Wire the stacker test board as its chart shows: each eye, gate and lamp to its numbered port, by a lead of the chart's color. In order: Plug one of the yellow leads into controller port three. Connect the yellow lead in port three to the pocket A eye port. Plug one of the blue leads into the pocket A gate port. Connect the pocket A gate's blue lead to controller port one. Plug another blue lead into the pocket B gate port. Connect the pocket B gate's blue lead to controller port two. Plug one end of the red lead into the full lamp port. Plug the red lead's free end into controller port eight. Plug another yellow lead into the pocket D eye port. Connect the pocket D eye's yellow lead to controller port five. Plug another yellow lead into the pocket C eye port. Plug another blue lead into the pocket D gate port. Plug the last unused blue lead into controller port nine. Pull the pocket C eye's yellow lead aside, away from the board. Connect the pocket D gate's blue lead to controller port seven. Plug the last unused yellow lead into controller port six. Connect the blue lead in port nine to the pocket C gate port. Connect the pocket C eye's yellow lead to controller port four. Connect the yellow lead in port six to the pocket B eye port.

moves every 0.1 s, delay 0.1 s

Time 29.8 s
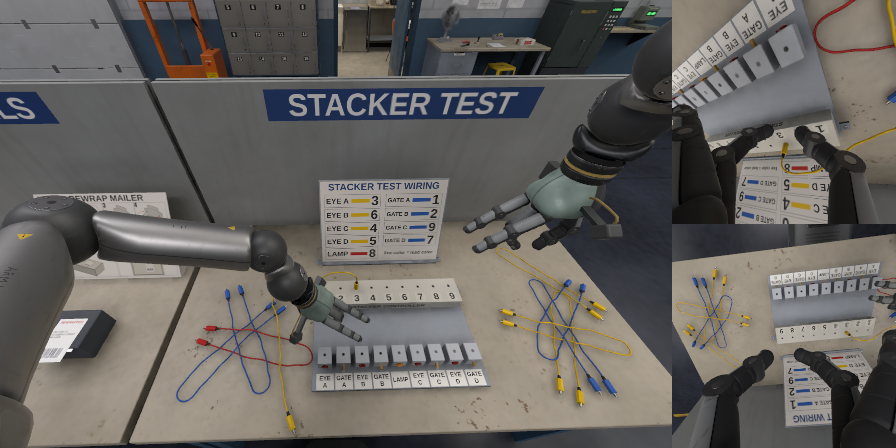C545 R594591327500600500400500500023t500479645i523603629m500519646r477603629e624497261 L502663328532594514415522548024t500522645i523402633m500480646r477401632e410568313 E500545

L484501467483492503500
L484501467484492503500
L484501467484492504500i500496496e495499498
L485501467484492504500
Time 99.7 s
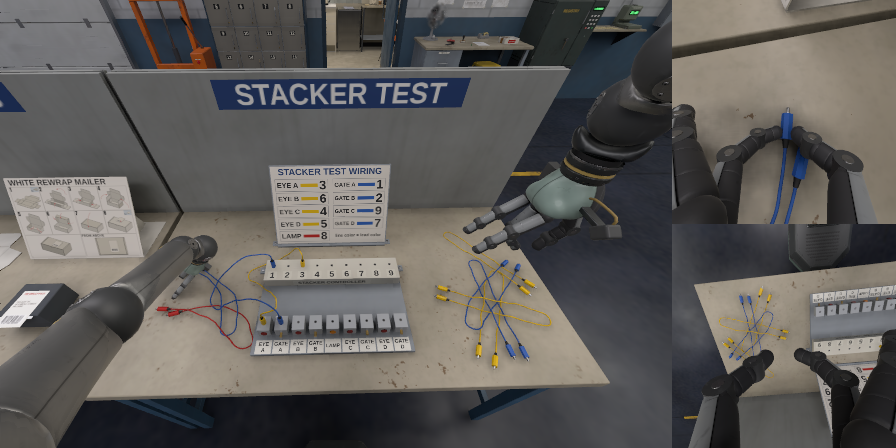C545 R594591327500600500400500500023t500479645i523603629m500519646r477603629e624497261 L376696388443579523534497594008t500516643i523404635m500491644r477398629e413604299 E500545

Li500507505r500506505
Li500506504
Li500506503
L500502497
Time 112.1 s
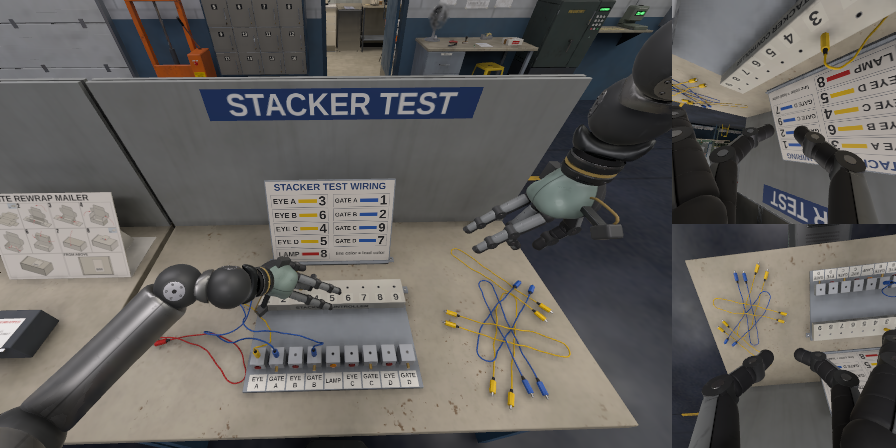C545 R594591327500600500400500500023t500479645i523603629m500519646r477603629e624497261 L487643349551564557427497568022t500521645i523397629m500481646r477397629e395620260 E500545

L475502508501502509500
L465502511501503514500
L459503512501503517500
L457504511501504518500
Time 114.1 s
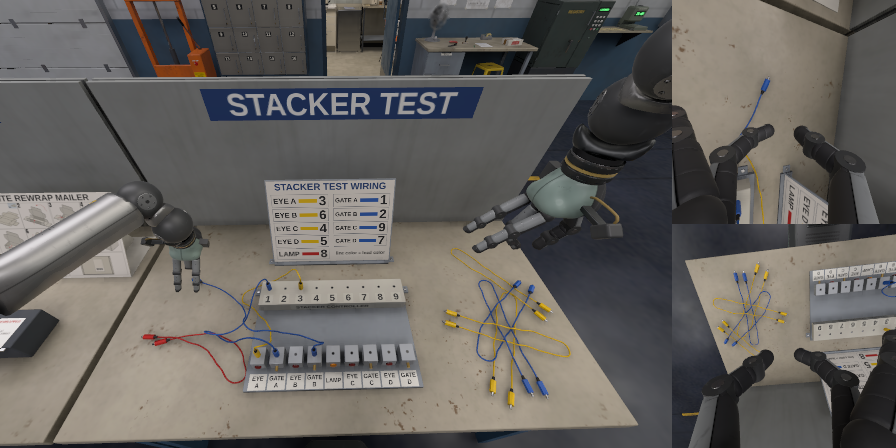C545 R594591327500600500400500500023t500479645i523603629m500519646r477603629e624497261 L399654374469588535504464593022t500521645i523397629m500481647r477397629e382582286 E500545

L470522508491506515500
L482533505490506515500
L493541502489506515500
L500544501489506515500
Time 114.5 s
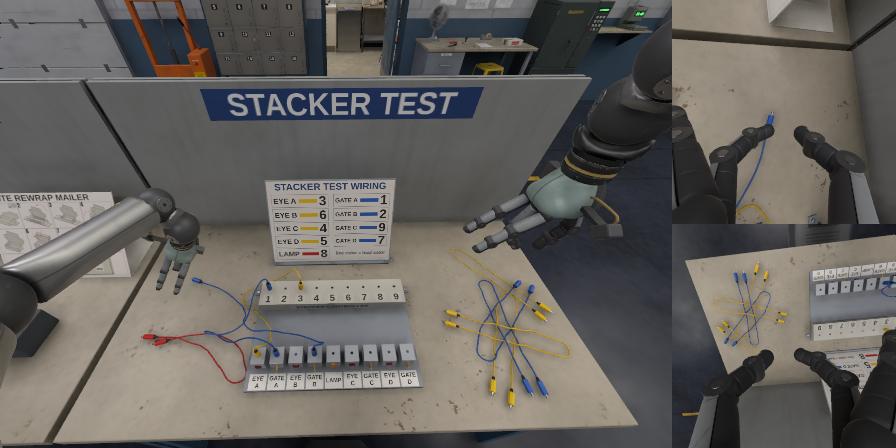C545 R594591327500600500400500500023t500479645i523603629m500519646r477603629e625497261 L390668376452584525519482597022t500521645i523397629m500481647r477397629e392586294 E500545

L502541500490505513500
L502535499493504509500
L501526498496502506500
L501514498
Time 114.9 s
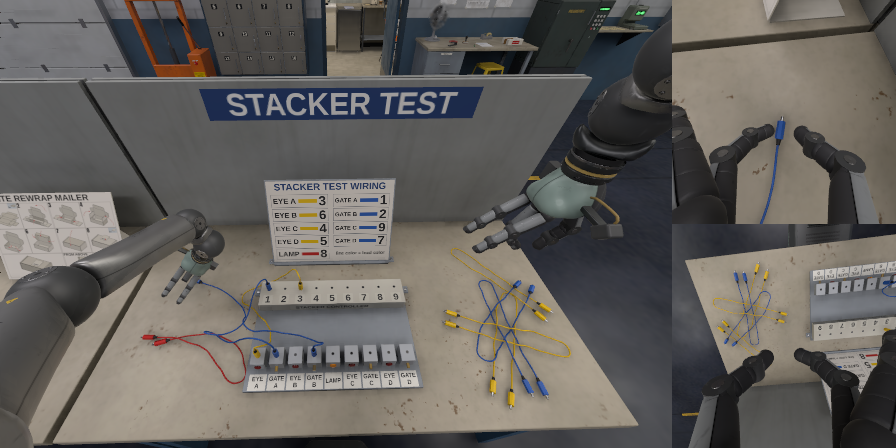C545 R594591327500600500400500500023t500479645i523603629m500519646r477603629e624497260 L389683376442579518526497597022t500521645i523397629m500481647r477397629e403592300 E500545

L501504498
hold
hold
hold
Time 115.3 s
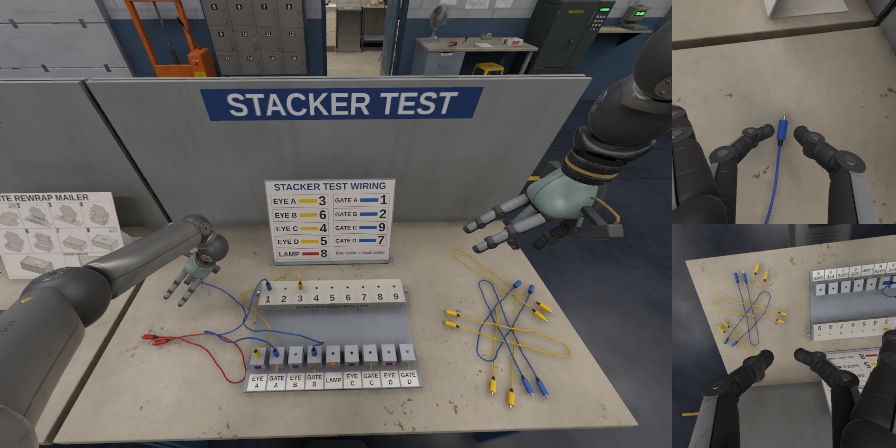C545 R594591327500600500400500500023t500479645i523603629m500519646r477603629e625497261 L390685376441579518526497596022t500521645i523397629m500481647r477397629e404593300 E500545

L500510497500504500500
L500520496500507500500
L500520496500506500500
L500516497500504499500
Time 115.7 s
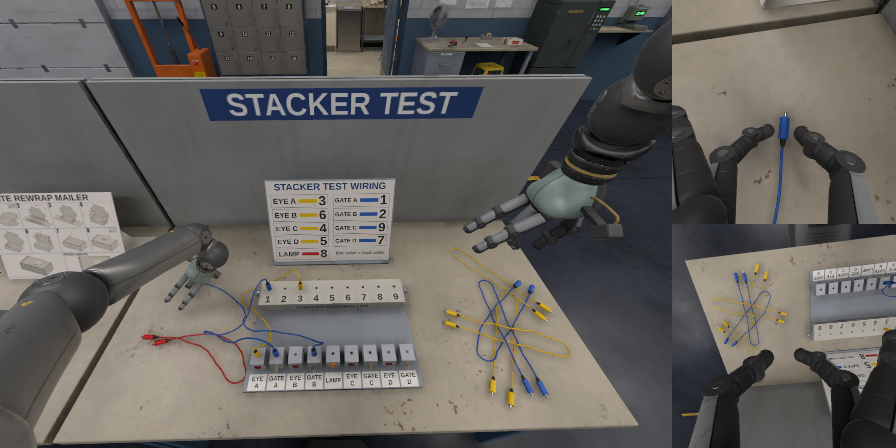C545 R594591327500600500400500500023t500479645i523603629m500519646r477603629e624497261 L389690375442579522532498595022t500521645i523397629m500481647r477397629e403594299 E500545

L500515498
L500512499501501500500
L501506499
hold
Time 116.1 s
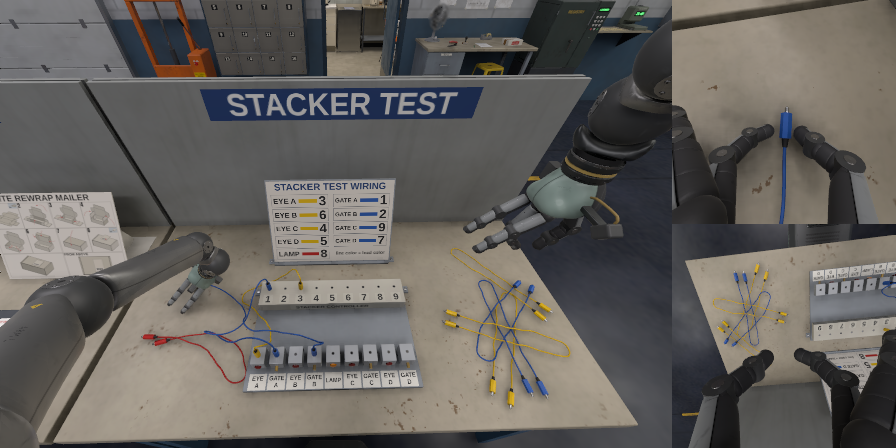C545 R594591327500600500400500500023t500479645i523603629m500519646r477603629e624497261 L389695376443579524535497594022t500521645i523397629m500481646r477397629e404596299 E500545

Lm500499501
hold
Lt500501501
hold
Lr500501501
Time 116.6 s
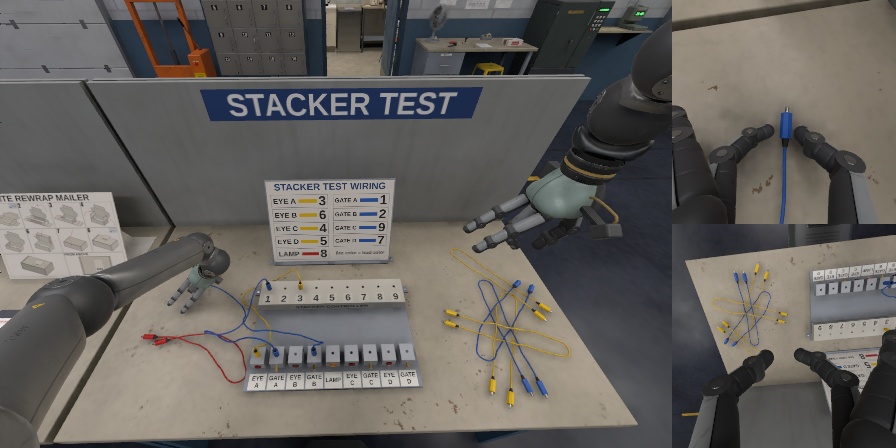C545 R594591327500600500400500500023t500479645i523603629m500519646r477603629e624497262 L389695376443578524535497594022t500520645i523397629m500481646r477397629e404596299 E500545

Lm500499501
Lt500499501m500500501
Lt500495500m500504500
hold
L500505498t500494500m500505500
Lt500494499m500505500r500501500
Lm500504500
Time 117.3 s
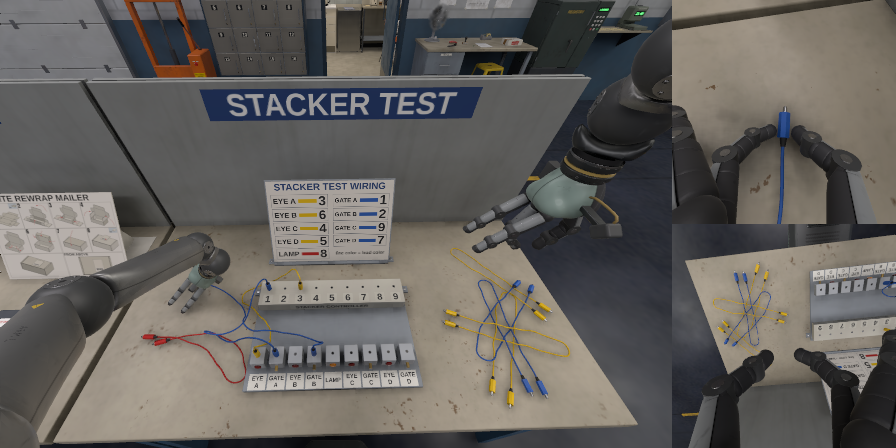C545 R594591327500600500400500500023t500479645i523603629m500519646r477603629e624497261 L389695376443578524535496594015t500517645i523397629m500485646r477396628e404596299 E500545

Lt500494499m500505500
Lm500505500
Lt500498499m500501499
Lt500493497i500502501m500510496r500501502
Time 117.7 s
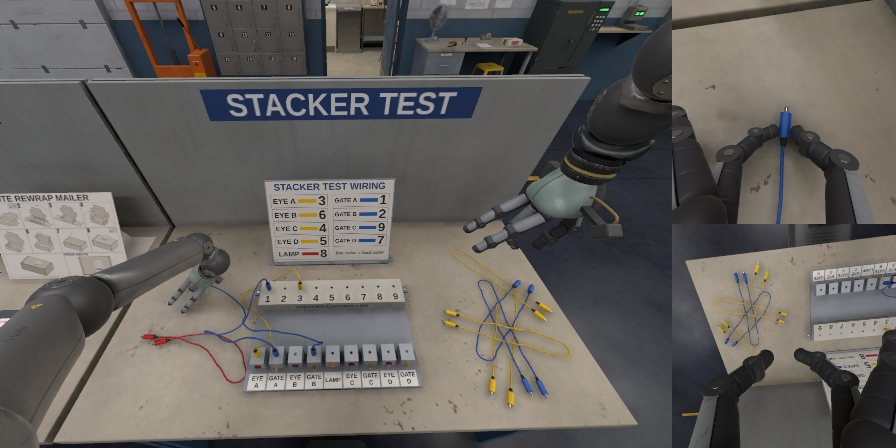C545 R594591327500600500400500500023t500479645i523603629m500519646r477603629e624497261 L389695376443578524535496594011t500516645i523397629m500487647r477397628e404596299 E500545

Lt500487494i500505504m500519491r500503503
Lt500483492i500506505m500524487r500506505
Li500506505m500523488
Li500506505r500506505
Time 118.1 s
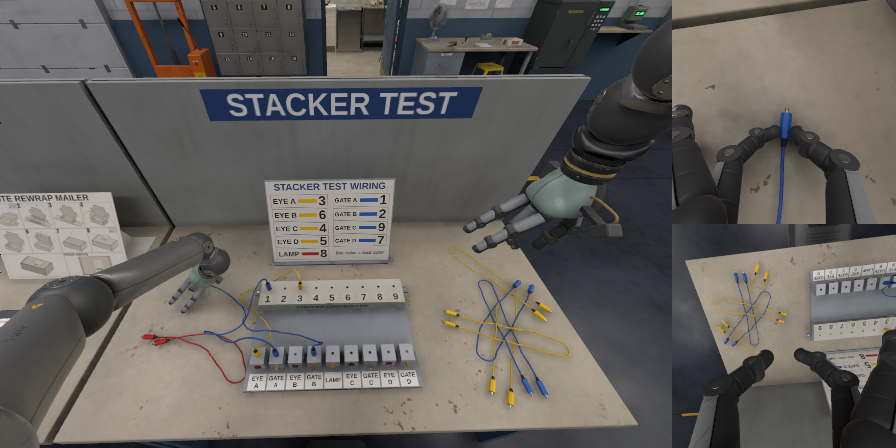C545 R594591327500600500400500500023t500479645i523603629m500519646r477603629e624497261 L389695376443578524535497594008t500515644i523402633m500489645r477397629e404596299 E500545

Lt500484493i500506505m500522489r500506505
Li500507505r500506505
Li500507504
L500502497i500504502r500506505
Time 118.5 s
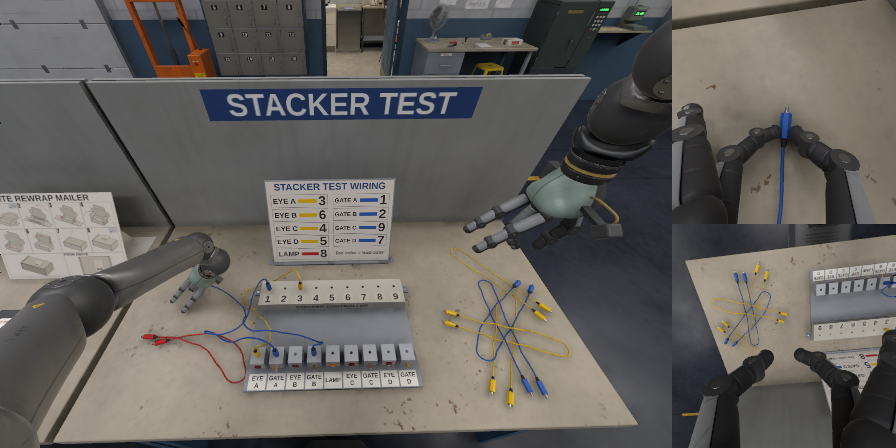C545 R594591327500600500400500500023t500479645i523603629m500519646r477603629e624497261 L389695376443579524535497594008t500515644i523409639m500489645r477398629e404596299 E500545

L501492497502499498500i500504502
L503480497505497497500i500506503r500506505
L506470497509493495500i500507504r500506505
L509468496512491493500t500489496i500506503m500515494r500507505
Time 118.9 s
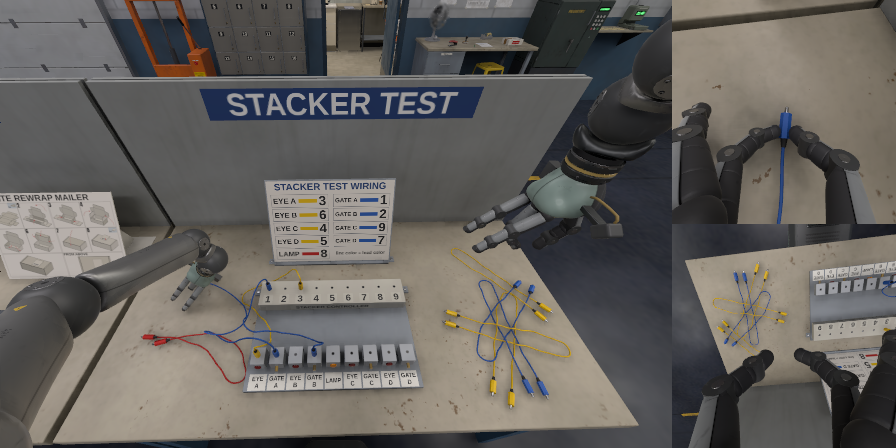C545 R594591327500600500400500500023t500479645i523603629m500519646r477603629e624497261 L391690375445579526531492595008t500514644i523416642m500489645r477403634e401594297 E500545

L511469495514490492500t500487495i500505502m500518492r500507505e480497484
L513471495514490492500t500486494m500520490r500507504
L515473495513490491500t500484493m500523488r500507504
L515474496513490491500r500507504
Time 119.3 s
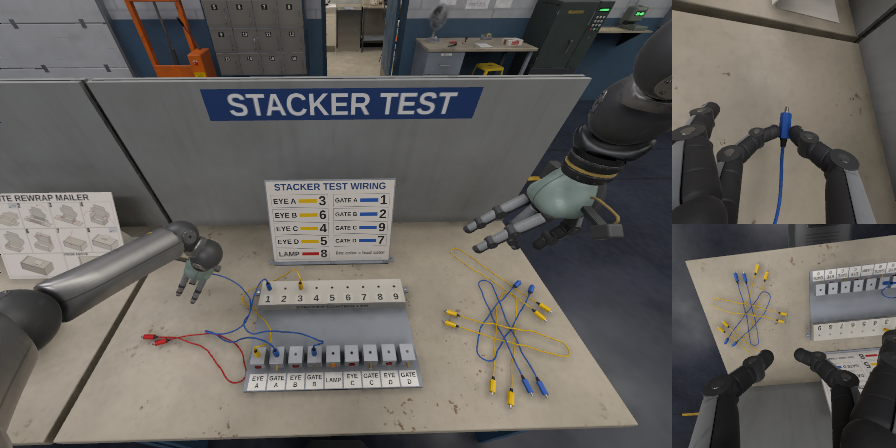C545 R594591327500600500400500500023t500479645i523603629m500519646r477603629e624497261 L396677374450580534515469594008t500514644i523422645m500489646r477411639e391592290 E500545

L515473496513490490500t500487494i500501500m500520490r500507504
L516473496513490490500t500488495m500517492r500507503
L515473495512490490500t500490496m500515493r500507503
L515474495512490490500t500493498m500510496
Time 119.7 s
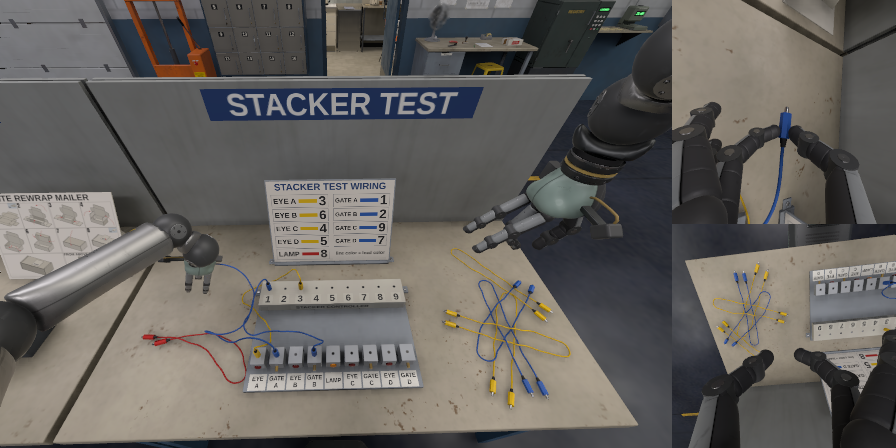C545 R594591327500600500400500500023t500479645i523603629m500519646r477603629e624497261 L403665373456579542495451587008t500514644i523423645m500488646r477419643e386592285 E500545

L516474496512490489500
L517474496511490488500
L517475495511490488500
L519477495511490488500
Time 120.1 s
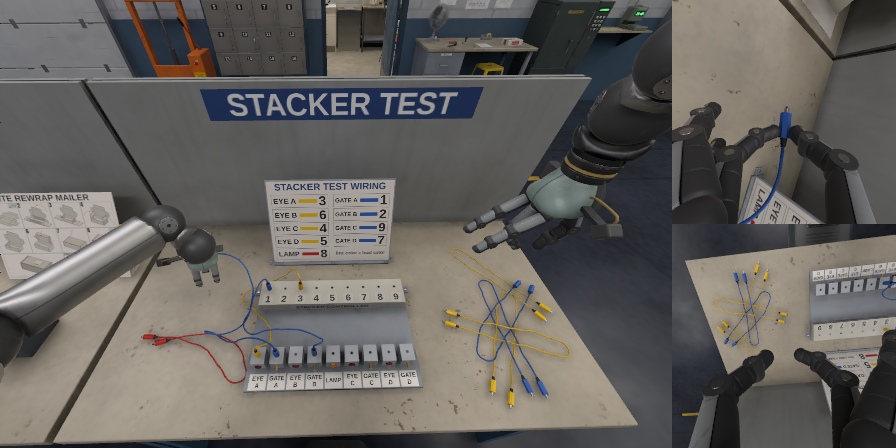C545 R594591327500600500400500500023t500479645i523603629m500519646r477603629e624497261 L410654371463578550473439575009t500515645i523423645m500488646r477423645e384591282 E500545

L522481494510490488500
L526485494510490487500e501500503
L528491493510491487500e501498503
L529495493510491487500e503503502
